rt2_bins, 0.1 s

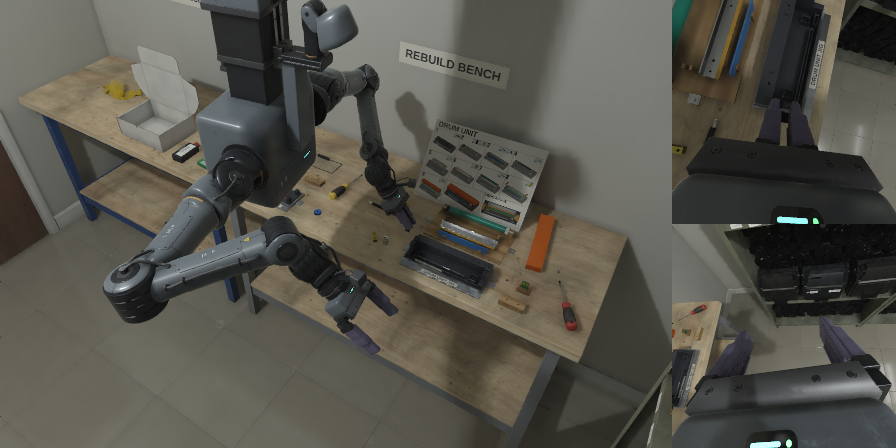R 484 -379 423, 77 0 -64, 0 -100 0, 94. L 346 276 118, 60 -5 -80, -8 -100 0, 15. Base. Camera 690 -1013 1316, -32 67 -67, 91 42 -2

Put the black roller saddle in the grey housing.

0 128 128 128 128 128 128 0 142 124 122 130 128 124 255 128 128 128
